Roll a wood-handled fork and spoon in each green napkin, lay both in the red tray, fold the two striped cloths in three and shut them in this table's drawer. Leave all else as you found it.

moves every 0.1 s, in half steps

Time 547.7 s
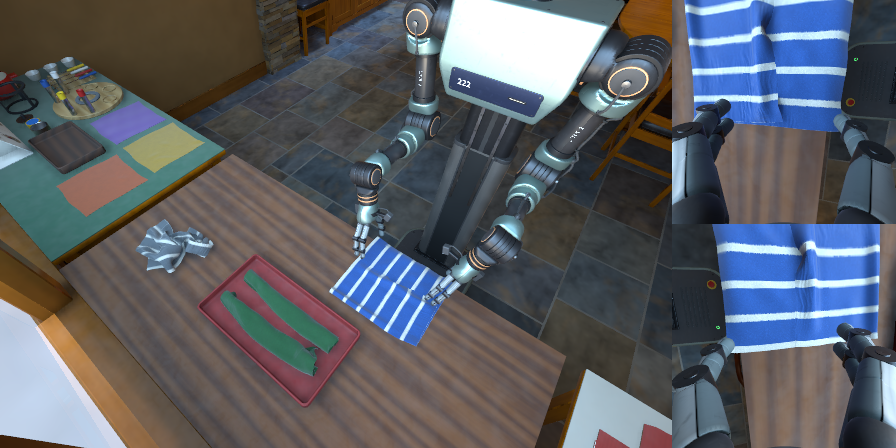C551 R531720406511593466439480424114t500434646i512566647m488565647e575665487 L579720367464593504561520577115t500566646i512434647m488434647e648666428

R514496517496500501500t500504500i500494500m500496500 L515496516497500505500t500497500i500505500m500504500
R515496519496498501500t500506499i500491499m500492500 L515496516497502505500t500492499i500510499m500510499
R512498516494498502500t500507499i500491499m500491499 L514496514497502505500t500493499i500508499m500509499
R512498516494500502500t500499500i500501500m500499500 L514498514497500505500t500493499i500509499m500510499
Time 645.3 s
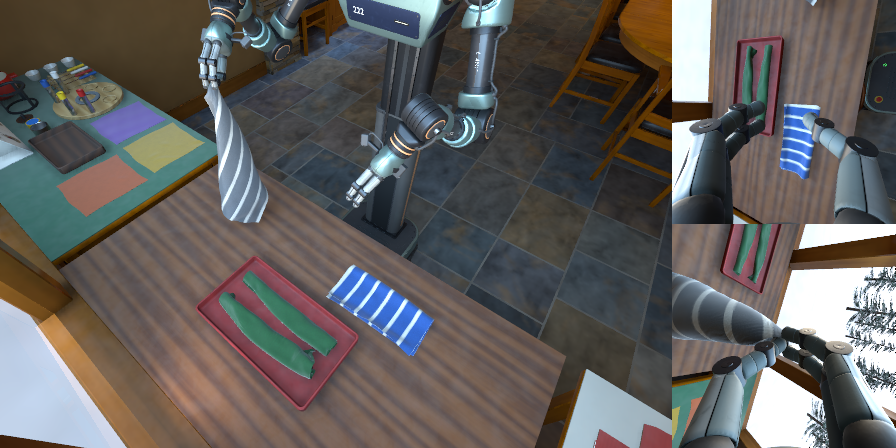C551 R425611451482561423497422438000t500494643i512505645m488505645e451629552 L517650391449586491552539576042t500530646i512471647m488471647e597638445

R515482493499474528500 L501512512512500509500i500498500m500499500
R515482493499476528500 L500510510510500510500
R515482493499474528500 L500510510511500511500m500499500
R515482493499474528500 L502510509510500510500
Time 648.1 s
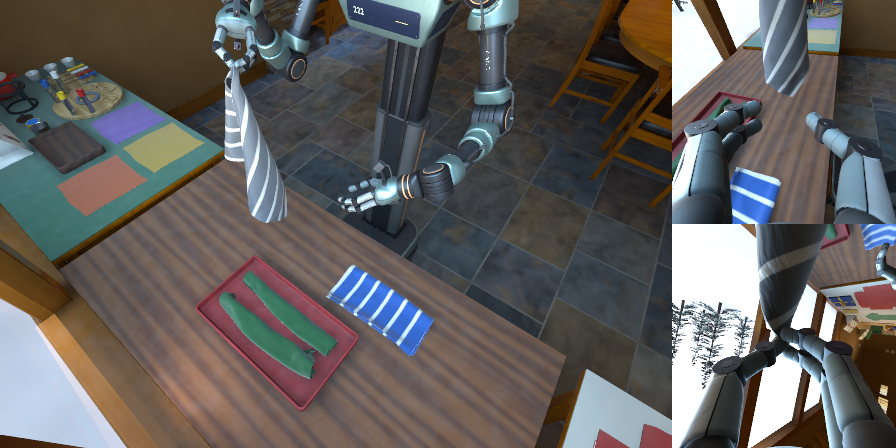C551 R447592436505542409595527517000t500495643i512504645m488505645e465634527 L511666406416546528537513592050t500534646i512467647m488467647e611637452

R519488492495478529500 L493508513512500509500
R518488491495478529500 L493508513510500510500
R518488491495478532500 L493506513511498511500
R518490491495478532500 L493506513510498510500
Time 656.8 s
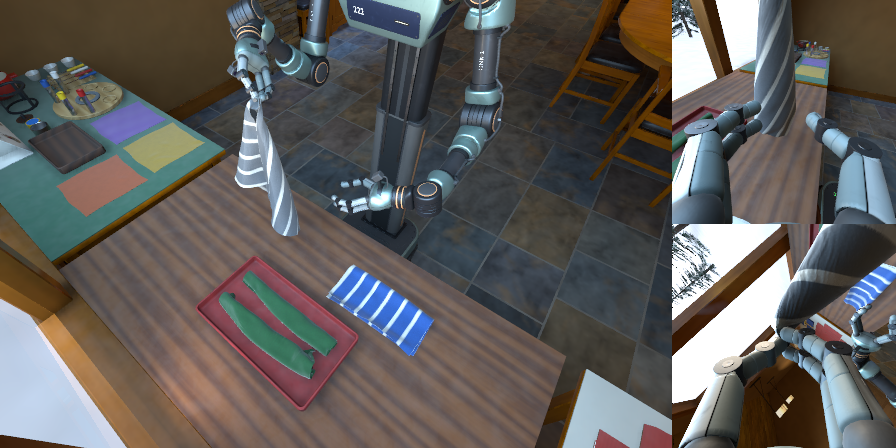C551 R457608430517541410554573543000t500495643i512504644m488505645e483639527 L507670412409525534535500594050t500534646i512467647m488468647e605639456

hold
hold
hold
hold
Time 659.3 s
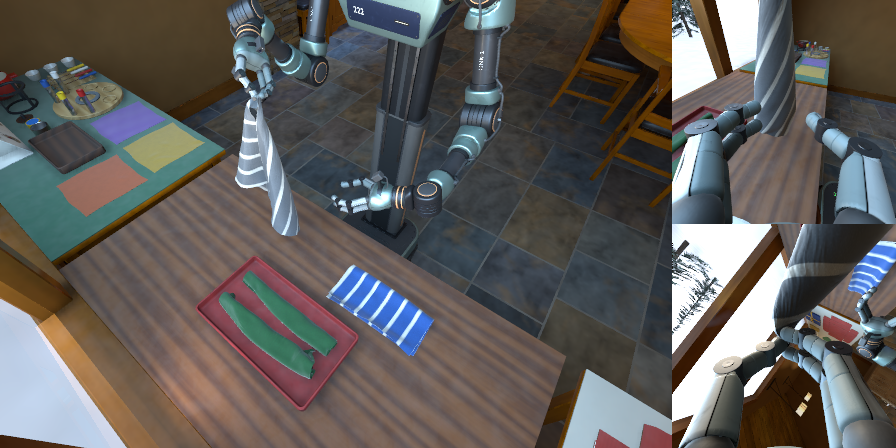C551 R457607431517540410570559540000t500495643i512504645m488505645e482639527 L507670412409525534535500594050t500534646i512467647m488467647e605639456

R501490504507516464500
R501490504506516465500
R502492506507516464500
R502490506507516464500
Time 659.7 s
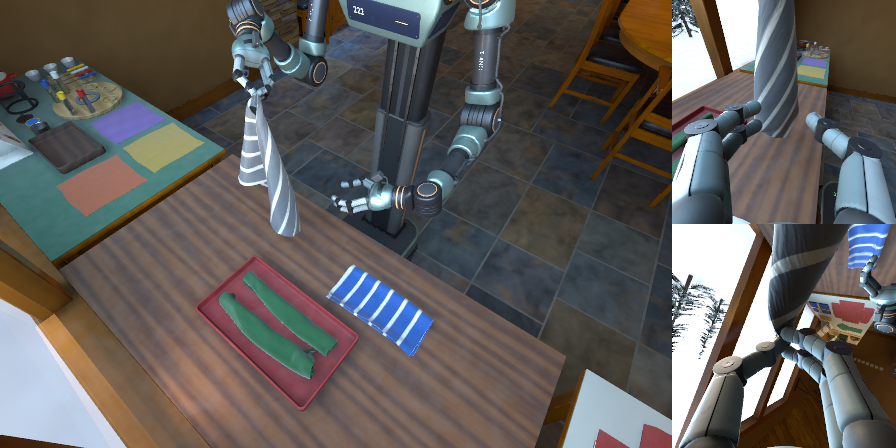C551 R457606431517540410587537533000t500495643i512505645m488504645e481639527 L507670412409525534535500594050t500534646i512467647m488467647e605639456

R501490504506516465500
R501492504506516465500
R502492506507514464500
R502492506507514464500m500489495
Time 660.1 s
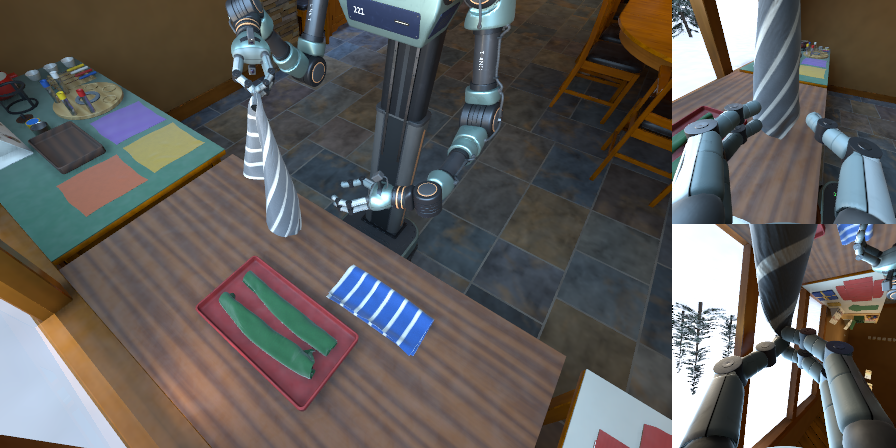C551 R457604431518540410596512524000t500495643i512505645m488503644e480639527 L507670412409525534535500594050t500534646i512467647m488467647e605639456

R501492504506516465500
R501492504506516465500t500515492
R501492504507516464500i500487494
R502492506508516465500
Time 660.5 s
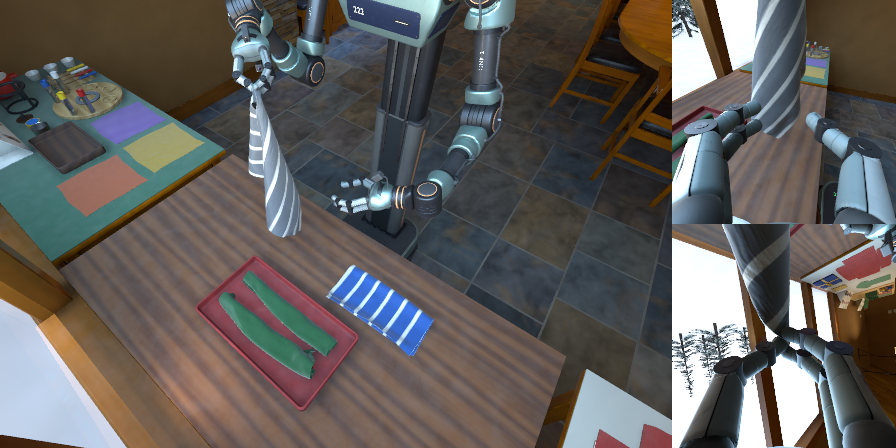C551 R457603432517540410598486513000t500495643i512506645m488503645e479639526 L507670412409525534535500594050t500534646i512467647m488467647e605639456

R501490504507516464500m500489494
R502490503506516465500
R502492503506516465500
R504492505506516465500
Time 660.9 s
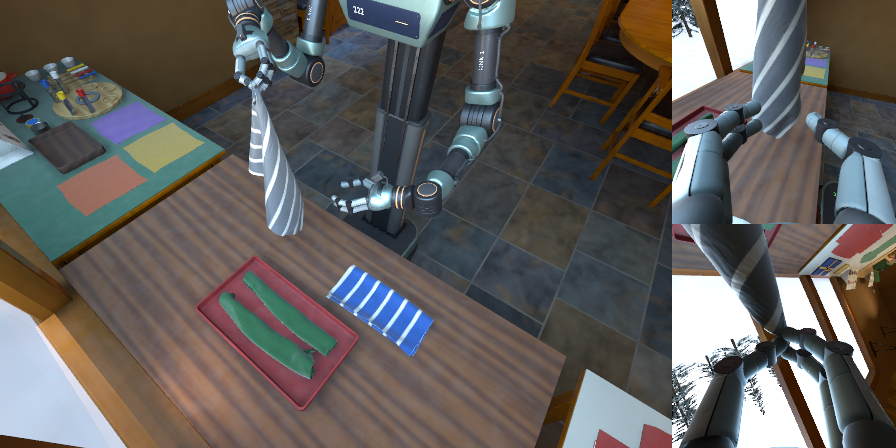C551 R457602432517540410593465502000t500495643i512506645m488503645e479638526 L507670412409525534535500594050t500534646i512467647m488467647e605639456

R502492506507516464500
R502492506507516464500
R501492504507514467500
R501492504506514465500
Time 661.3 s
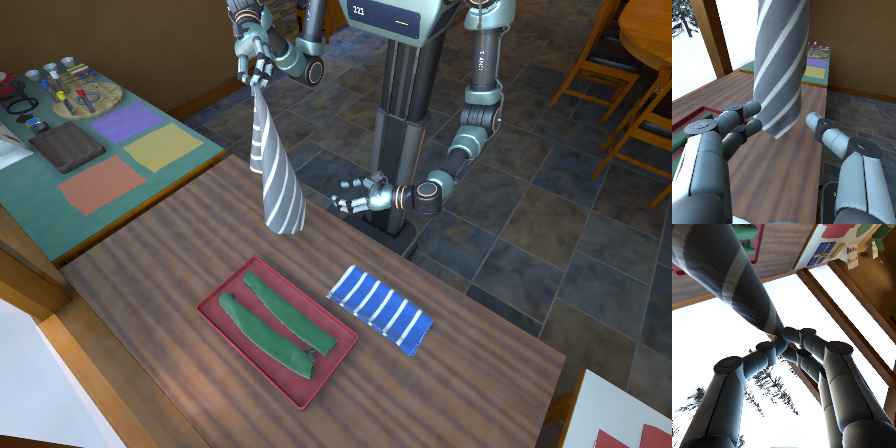C551 R458600433517540410579440489000t500495643i512506645m488503645e478638525 L507670412409525534535500594050t500534646i512467647m488467647e605639456

R501492504507516464500
R504492505507516464500
R504492505508514465500
R504492505508514465500
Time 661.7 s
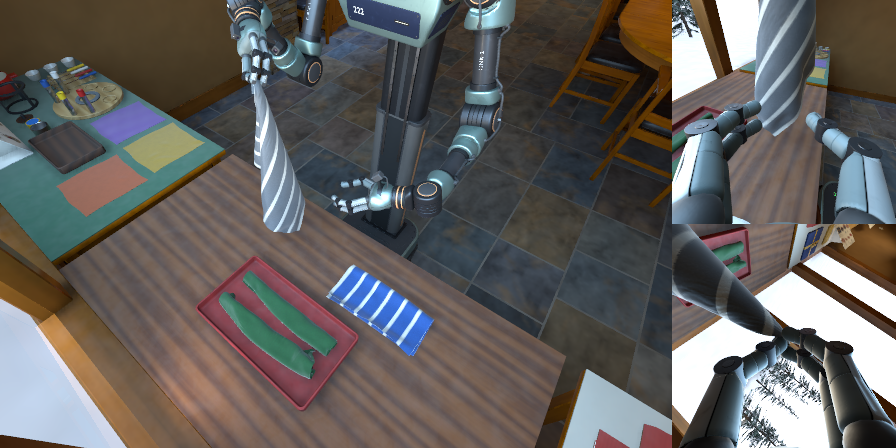C551 R458599433518541411560423477000t500495643i512506645m488503645e477638525 L507670412409525534535500594050t500534646i512467647m488468647e605639456

R502492503508514465500
R502492503507516464500
R502492503507516464500
R504492505508514465500
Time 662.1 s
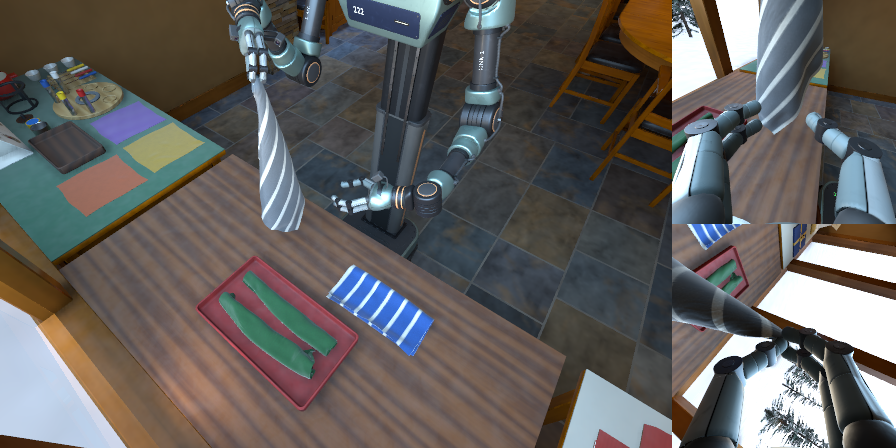C551 R458598433519541411536413467000t500495643i512506645m488503645e476637523 L507670412409525534535500594050t500534646i512467647m488467647e605639456

R504492505508514465500
R502494506510514464500
R502494506507516464500
R502492503508516465500
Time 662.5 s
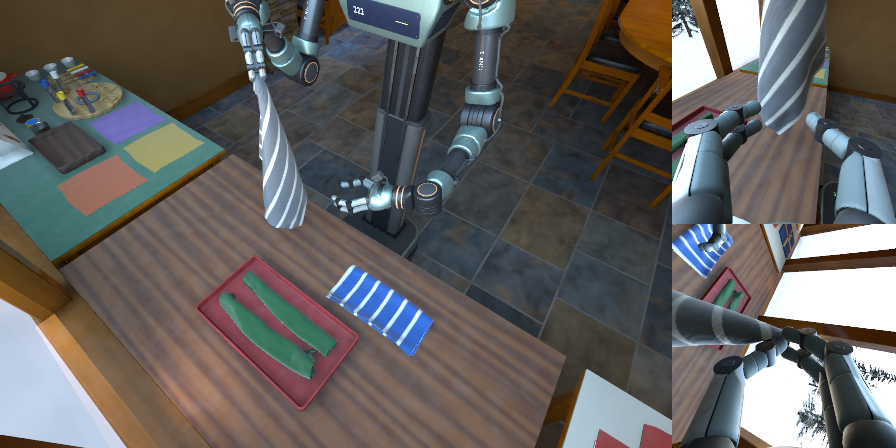C551 R459597434520542411509409459000t500495643i512506645m488503645e475637523 L507670412409525534535500594050t500534646i512467647m488467647e605639456

R502492503508514465500
R502492503508514465500
R504494505508514465500
R504494505507514467500
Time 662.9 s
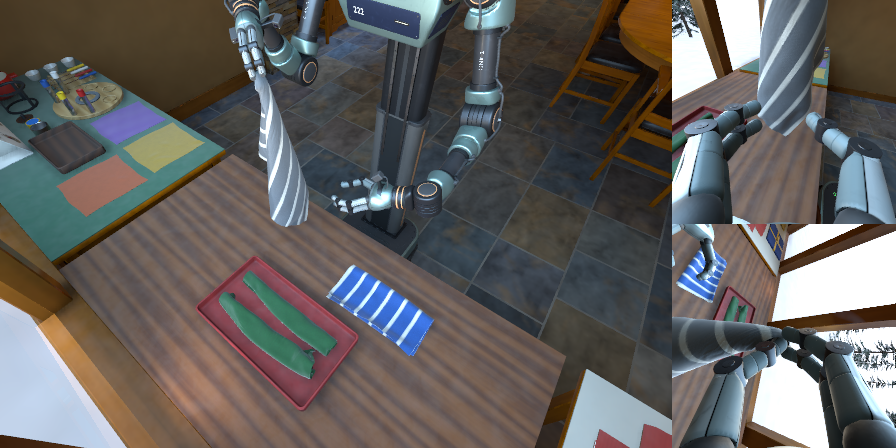C551 R459596434521542412483413454000t500495643i512506645m488503645e474636522 L507670412409525534535500594050t500534646i512467647m488467647e605639456

R504494505504508479500
R502496503501504492500
hold
hold
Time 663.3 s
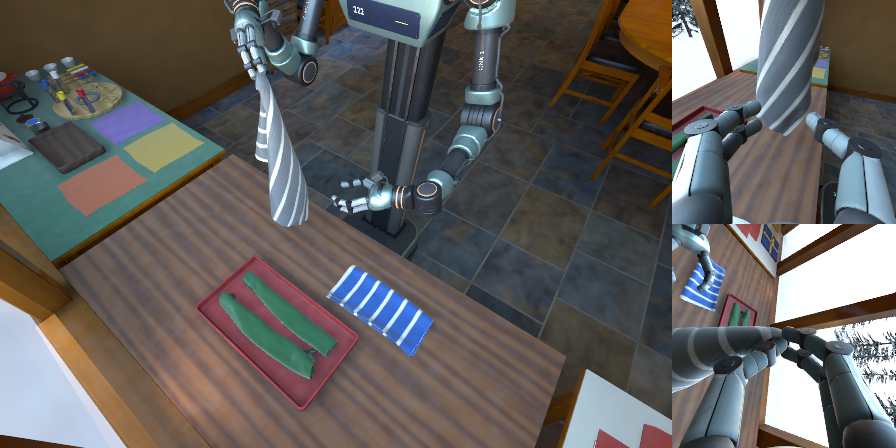C551 R459595434521542412475415454000t500495643i512506645m488503645e474636522 L507670412409525534535500594050t500534646i512467647m488467647e606639456

hold
hold
hold
R501496504504506486500
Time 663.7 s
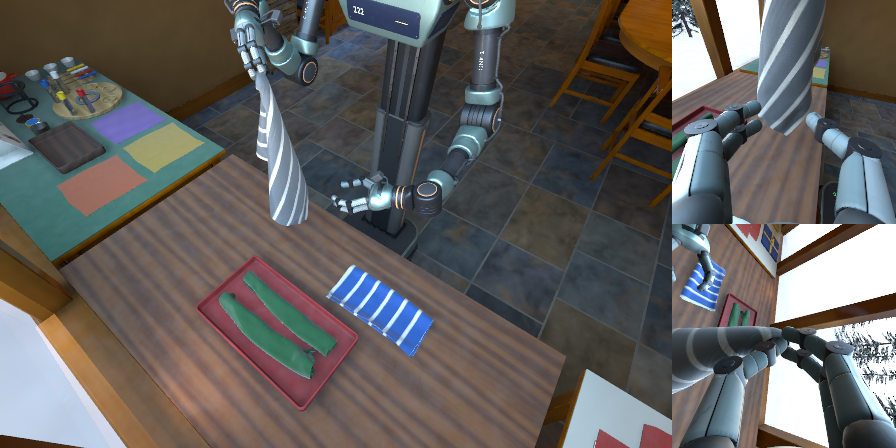C551 R459595434521542412475415453000t500495643i512506645m488503645e474636522 L507670412409525534535500594050t500534646i512467647m488467647e605639456

R504494505506512472500
R504494505508514465500
R502494503507514464500
R502492503507514464500
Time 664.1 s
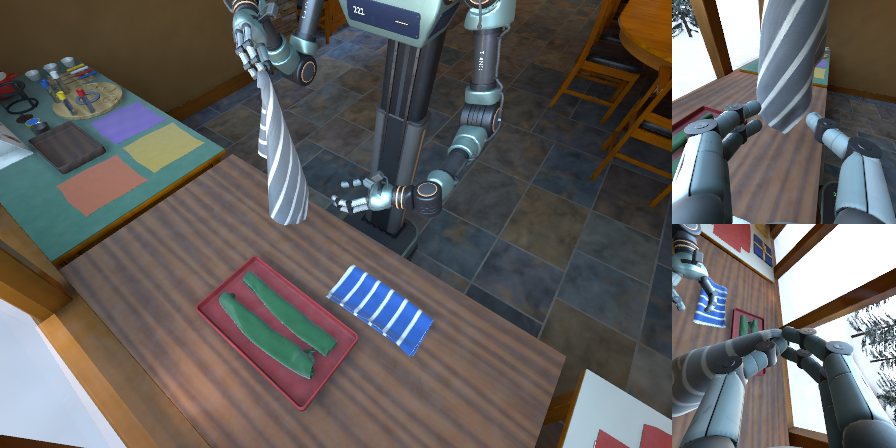C551 R460594434523542412451427453000t500495643i512506645m488503645e472636522 L507670412409525534535500594050t500534646i512467647m488467647e605639456

R504492505507516464500
R504494505508516465500
R504494505508514465500
R504494505508514465500
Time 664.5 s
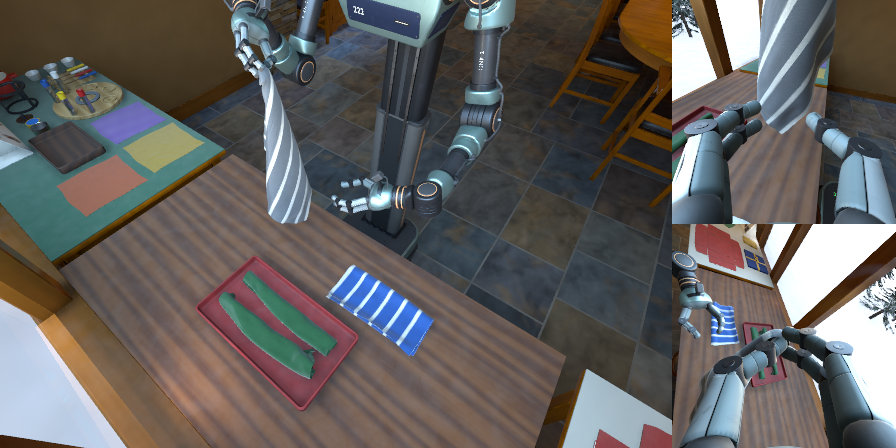C551 R460593435524541412432443455000t500495643i512506645m488503645e472635522 L507670412409525534535500594050t500534646i512467647m488467647e605639456

R502494503508514465500
R504494505507514464500
R504494505507514464500
R504494505508514465500
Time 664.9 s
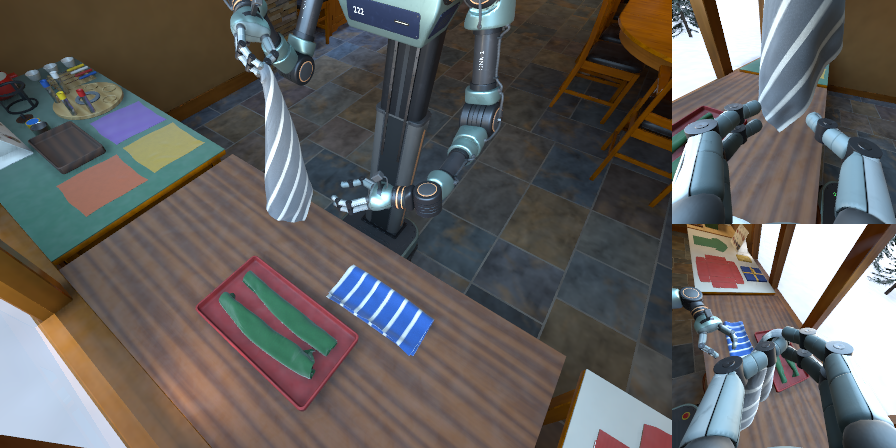C551 R461593435525540412416464460000t500495643i512506645m488503645e471635523 L507670412409525534535500594050t500534646i512467647m488467647e605639456

R502492503511516466500
R504494502512514467500
R505494503511514466500
R505494503511514466500
